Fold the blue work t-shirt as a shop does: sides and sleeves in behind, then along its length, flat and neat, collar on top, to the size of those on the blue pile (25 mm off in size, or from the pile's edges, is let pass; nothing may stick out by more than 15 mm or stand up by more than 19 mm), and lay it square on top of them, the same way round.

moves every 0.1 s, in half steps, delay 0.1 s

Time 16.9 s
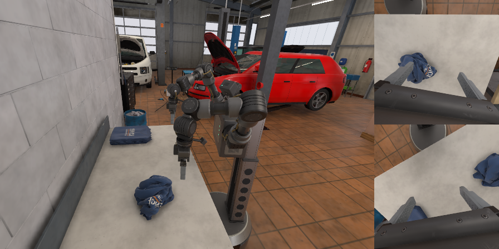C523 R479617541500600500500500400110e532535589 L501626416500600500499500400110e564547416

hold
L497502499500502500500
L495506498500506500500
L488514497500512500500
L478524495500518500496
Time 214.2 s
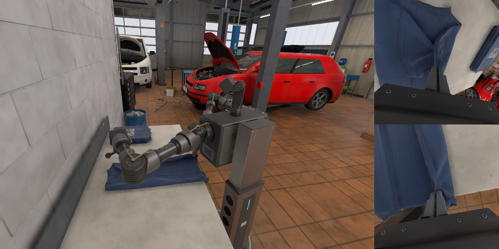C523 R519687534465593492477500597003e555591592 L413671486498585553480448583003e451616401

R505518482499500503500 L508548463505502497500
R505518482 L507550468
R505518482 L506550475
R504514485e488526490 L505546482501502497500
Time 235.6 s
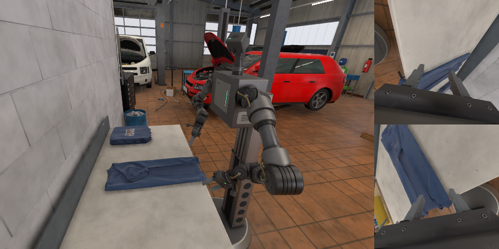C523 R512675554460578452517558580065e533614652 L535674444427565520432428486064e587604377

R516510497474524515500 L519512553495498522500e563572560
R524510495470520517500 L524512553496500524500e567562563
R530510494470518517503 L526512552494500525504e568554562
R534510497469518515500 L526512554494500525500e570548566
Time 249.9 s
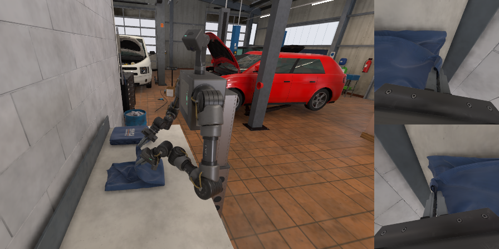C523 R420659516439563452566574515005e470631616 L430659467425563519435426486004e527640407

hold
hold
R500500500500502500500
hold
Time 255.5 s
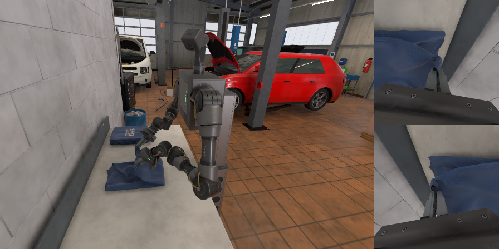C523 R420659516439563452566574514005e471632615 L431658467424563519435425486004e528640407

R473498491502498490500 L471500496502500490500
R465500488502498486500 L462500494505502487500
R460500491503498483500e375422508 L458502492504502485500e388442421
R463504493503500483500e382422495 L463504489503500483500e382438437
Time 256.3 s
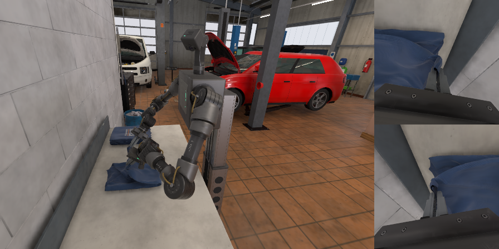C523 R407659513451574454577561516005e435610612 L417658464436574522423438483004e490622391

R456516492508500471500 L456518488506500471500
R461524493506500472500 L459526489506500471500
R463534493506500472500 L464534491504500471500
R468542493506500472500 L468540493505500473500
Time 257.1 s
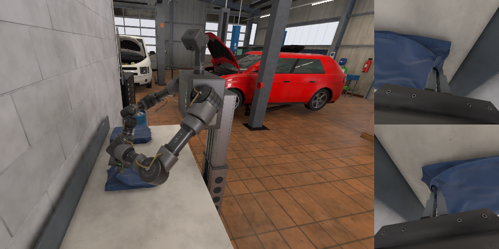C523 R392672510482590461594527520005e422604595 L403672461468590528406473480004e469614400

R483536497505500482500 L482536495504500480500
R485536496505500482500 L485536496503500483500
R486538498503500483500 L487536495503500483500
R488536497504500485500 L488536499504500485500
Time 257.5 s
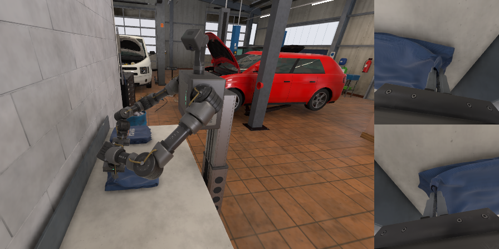C523 R388679509495593464597513521005e420604586 L399680460480593531403486479004e462612406

R490532498505500487500 L490532498502500486500
R495524498504500489500 L495524498502500490500
R498516501501500493500 L497514499501500493500
R501508502 L500508500
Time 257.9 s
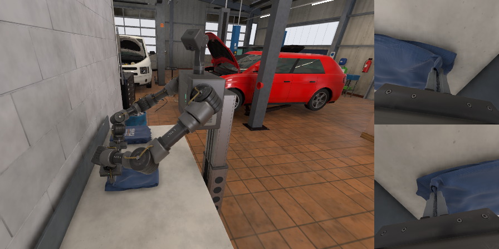C523 R386686509503594466598504521005e419604580 L397686460489594533402496479004e458610411

hold
hold
hold
hold
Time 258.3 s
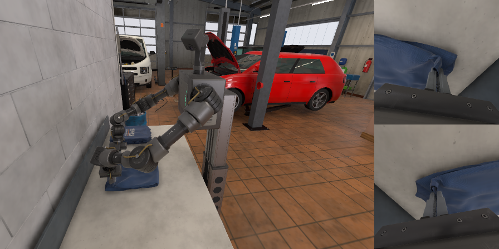C523 R386686509504594466598504521005e419604580 L397686460490594533402496479004e458610411

hold
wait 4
Re498504501 L502498499e500506496
R500498500e496508502 Le499510494
Re494512505 Le496514493
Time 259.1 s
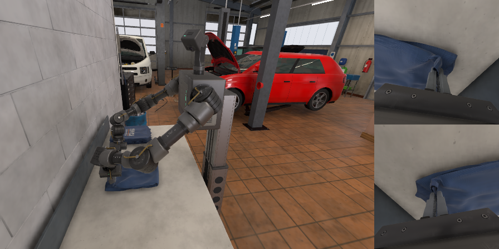C523 R387686509504594466598504521005e418605580 L397686460489594533402496479004e458611411

Re494514505 Le495516494
Re493518508 Le496522491
Re493520508 L500498500e494524492
Re490522507 Le494526492
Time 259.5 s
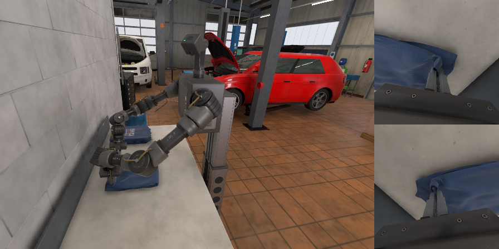C523 R386686509504594466598504521005e417608582 L397686460489594533402496479004e457616409

Re490524507 Le492526493
Re490524507 Le491526491
Re489524505 Le490528494
Re489524505 Le490526494
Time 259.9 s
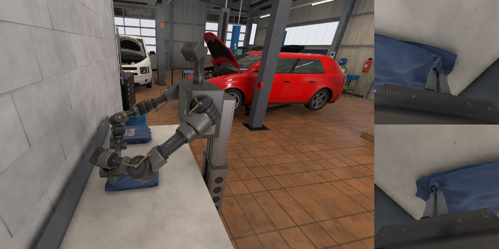C523 R386686509504594466598504521005e415613583 L397686460489594533402496479004e456621407

Re490524503 Le488518488
Re490524503 Le485508483
Re490524503 Le485504478
Re490524503 Le486504480
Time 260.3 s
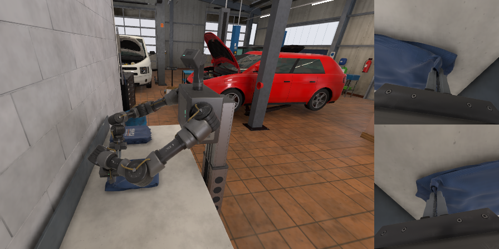C523 R386686509504594466598504521005e413618585 L397686460489594532402496479004e453624404

Re489522501 L500500500e485504483
Re489522501 Le486506485
Re491520500 Le489506487
R500500500e493514499 Le491504491
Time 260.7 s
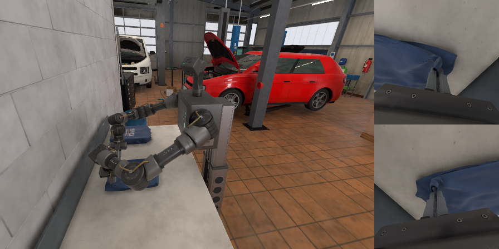C523 R386686509504594466598504521005e412623585 L397686460489594533402496479004e451625401

Re495512498 Le494502492
hold
Re497506499 L500502500e496502497
hold
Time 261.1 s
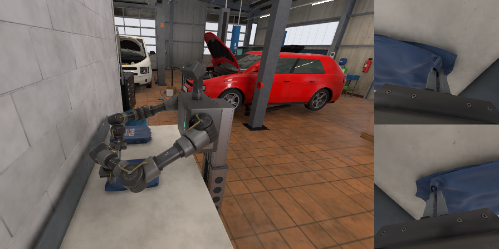C523 R386686509504594466598504521005e411624585 L397686460490594533402496479004e450625400

hold
hold
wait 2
R500506500502500499500 L500506500
R500512500504500498500e496492495 L500510500499500498500e497494499
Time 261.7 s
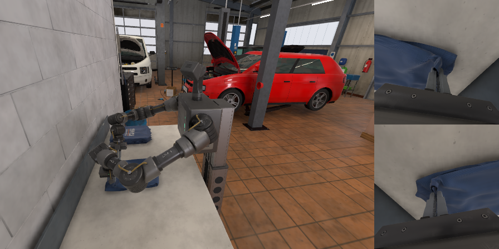C523 R386686509504594466598504521005e411625585 L397686460490594533402496479004e450626400

R497520499505500496500e493486490 L502520499497500495500e493490504
R496526500506500495500e491482487 L501524497496500493500e491490509
R496528500507500496500e493486481 L502528499495500494500e491494513
R498528501508500498500e495490480 L499526498493500495500e489492514
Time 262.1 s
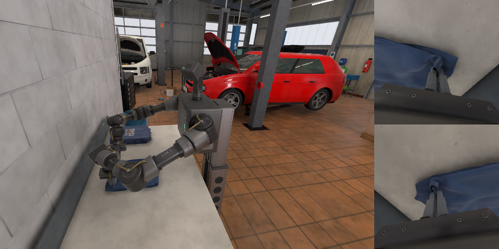C523 R386690509506595469598501521005e410622583 L397690459492595531402499479004e449624400

R498522501508502498500e495492480 L500522500493500495500e487490515
R499518503508500498500e494490483 L500518500494500496500e488490512
R500512500506500499500e494488487 L501512502496500497500e493490508
R500508500e496490493 Le493490504
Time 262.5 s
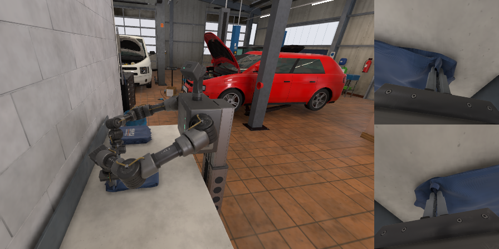C523 R385694509507596474598498521005e408620579 L397694459496596527402501479004e446622403

R501506502503500501500e498496496 L500502500499500498500
Re499500498
hold
hold
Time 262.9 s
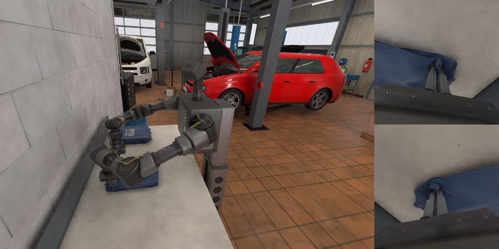C523 R386694509507597475598498521005e408619578 L397695459496596526402502479004e445621404

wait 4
R499506503500500500508 L500504500500500500508
R499506503500500500510e497494499 L498504501500500500510e497490499
R496508502502500499507e496488497 L496504500497500499506e494484501
R494508501502500499515e495484494 L491500500497498499509e493482504
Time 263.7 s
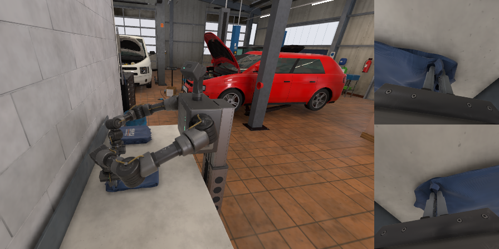C523 R385695509507597475598498521014e407618578 L397695459496596526402502479014e445620404

R488500499502500499500e495482489 L490498498497498499500e490482507
R487496500504500500521e494480483 L489496496496500500520e487478511
R484494499509500500500e491474473 L487492495492502497500e483474524
R484492499511498499509e492470461 L486492494490500494510e474470533
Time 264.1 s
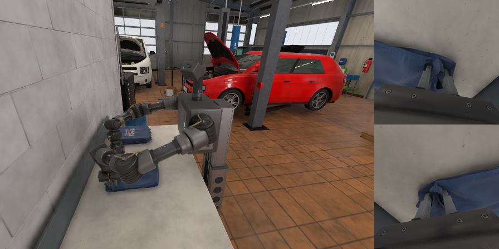C523 R383695509507597478598498521034e406613575 L395695459497597523402502479034e442615406

R482490500514498497500e492468453 L483490493488500490500e475468544
R483488502515500495506e493468445 L483490493488500490505e473466549
R485486501515500495500e495468440 L485486492488502488500e473464553
R487486504514498493504e499470443 L486484489489502487504e476464556
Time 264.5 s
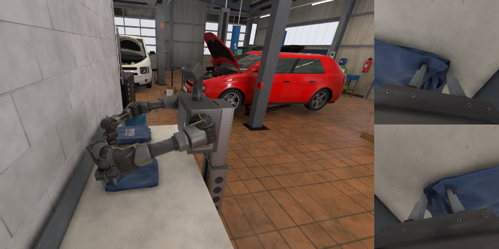C523 R379693509510599487598493521049e405607564 L392693457503599516403507479048e437608416

R489486505514498493500e502472445 L488486490490502489500e480470554
R490486507513500494500e503474452 L490486489491500491500e484474548
R494490505510500497500e503480465 L494490492492500493500e490480538
R495492504506500499500e501486479 L496492495e492484524
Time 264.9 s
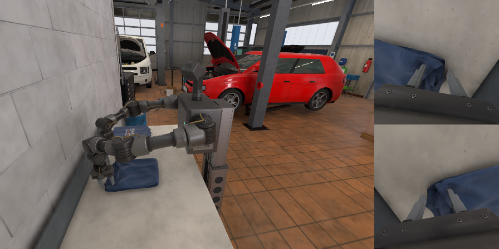C523 R377690510515599496597487521053e405602555 L389690455511599509403513479052e433603425

hold
L499498498
hold
hold
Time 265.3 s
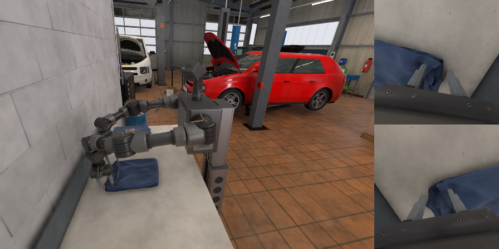C523 R377690510515599498597486521053e405601554 L389689455512599508403514479052e433602426

hold
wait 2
R500502500 L502504499499500498500
R500506500502500499503 L502508499
R503510501504498498500e503496483 L501512497496502497500
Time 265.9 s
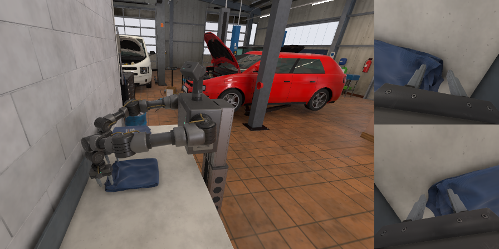C523 R377690510515599498597486521053e405601554 L389689454512599508403514479052e433602427

R504514503506498499504e503494479 L500516496494502496500e497500530
R501516502506498499500e505498478 L501520497494502496500e497498535
R501520502506500499500e507506474 L501520497495500498500
R501518502e505506484 L500520500497500499500
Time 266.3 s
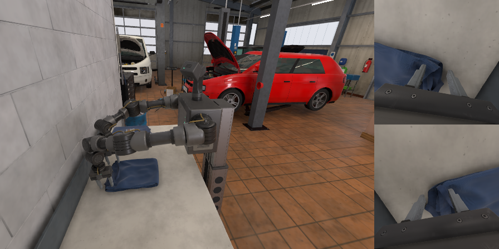C523 R377693511516599502596484521057e406601548 L389693454515599504403516480052e432603433

R502518499e505506491 L500518500
R500516500 L500516500e498502510
R502514499 L502512499e498500505
R501508502 L500508500e498494501
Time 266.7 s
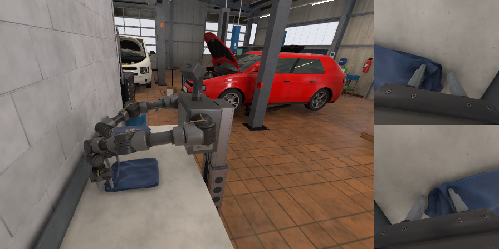C523 R377696511516599503597484521057e407602547 L389697454516599503403516479052e432604435

R500504500
hold
hold
L500502500
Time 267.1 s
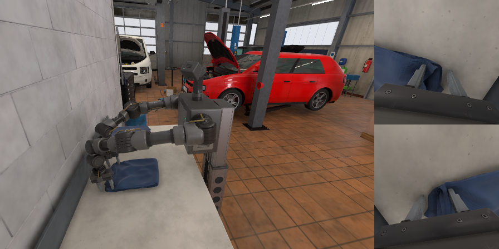C523 R377697511516599503597484521057e407603547 L389698454515599503403516479052e432603435

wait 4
R503502501500498500494 L503500501500500500494
R505502502498498501487 L505502502500500500488
R510504502 L507502501
R508504503501500502490 L505502502500500500494
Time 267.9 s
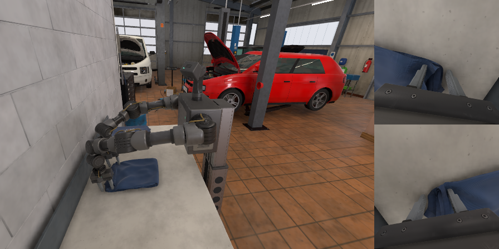C523 R378697511516599503596484522044e406603549 L390698454516599503403516479040e432603434

R507504501 L505502502
R505504502500500500493 L505504502500500500493
R508506503 L507504501
R508506503500500500493 L507504501500500500493
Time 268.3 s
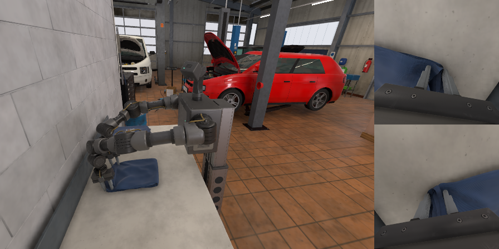C523 R380697512515599503596484522031e406603550 L391698454516599503403516479029e432603432

R508506503 L507504501
R505506502500500500492 L504504500500500500494
R506506504 L504504500
R508506503500500500490 L507504501500500500493
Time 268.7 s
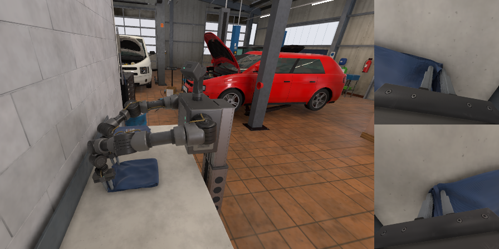C523 R381697512515599503596484522019e406602552 L393697455516599504403516480018e432603430

R508506503500500500490 L507504501
R508506503500500500493 L507504501500500500493
R508506503500500500493 L507504501500500500493
R505508502502500499495 L505506502500500500495
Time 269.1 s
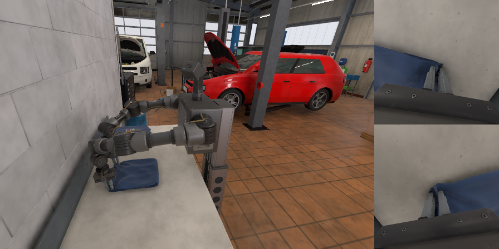C523 R382697512515599503596485522010e405602554 L394697455515599504403516480009e433602428

R504508503502500499495 L503506501
R503508501502500499495
hold
hold
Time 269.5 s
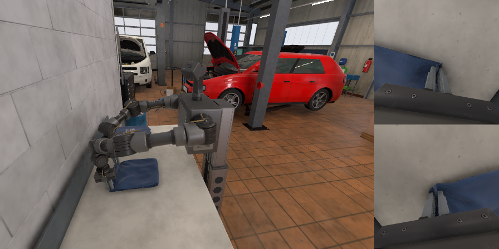C523 R383697512515599503596485521009e405602554 L394697455515599504403516479007e433602428

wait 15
R504506503500500500500 L502502499498500501500
R504500503499500503500 L502496499499500503500
R502492504498502505500 L502488499498500505500
R502484504497502508500e494476528 L502478499497500508500
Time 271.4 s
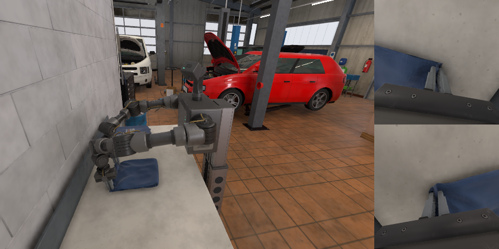C523 R383696512513599503597486521008e405601556 L394696455514599503403514479007e433601425

R505472502496500511500e493462532 L504466500497500512500e502466463
R508462503498500514500 L507458501498500514500e505452460
R511454504497500517500 L512452501497500517500
R513448505496500520500 L514448502495500518500
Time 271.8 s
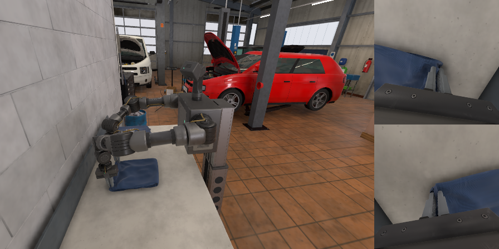C523 R384691513506600501598493521007e404596561 L395691455506600501402507479006e434596420

R516444505494500521500 L515442504494498521500
R520440504494500521500 L518440505495500522500
R520438504495500522500 L520438504495500522500
R521438503497500521500e503442519 L522440505496500520500e511446481
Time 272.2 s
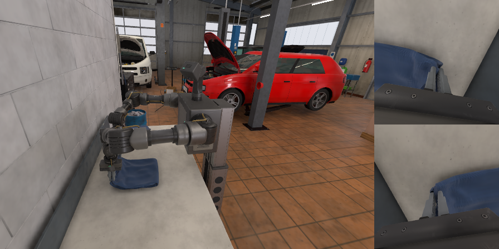C523 R387678514490599497597510521007e403586572 L399678456490599498403490479006e437585410

R522438505496500520500e505430511 L522438505496500520500e510432493
R521438506496500520500e508432507 L522438505496500520500e511434495
R521444506495500518500e511438504 L522444505495500518500e510446497
R518450505496500515500e512438497 L518450505496500515500e510448506
